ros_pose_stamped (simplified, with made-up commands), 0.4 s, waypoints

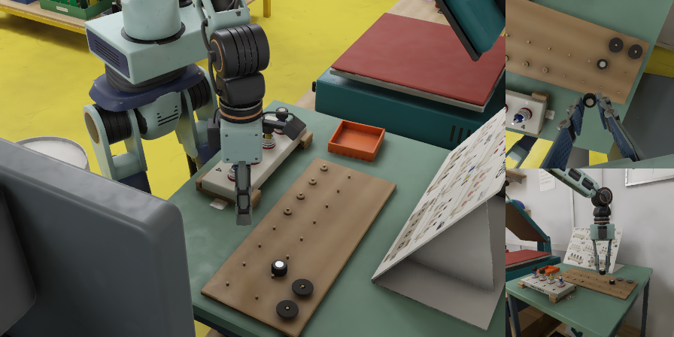R 605 -184 115, 1 0 -100, 79 -61 1, 26. Base. Camera 1208 -640 771, -62 49 -61, 63 78 -1
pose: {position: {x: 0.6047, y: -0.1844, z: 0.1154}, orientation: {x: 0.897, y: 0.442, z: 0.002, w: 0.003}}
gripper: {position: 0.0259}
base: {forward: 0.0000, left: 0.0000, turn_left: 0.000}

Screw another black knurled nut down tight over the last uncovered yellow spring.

pose: {position: {x: 0.5417, y: -0.1283, z: 0.1303}, orientation: {x: 0.648, y: 0.761, z: 0.002, w: -0.003}}
gripper: {position: 0.0201}
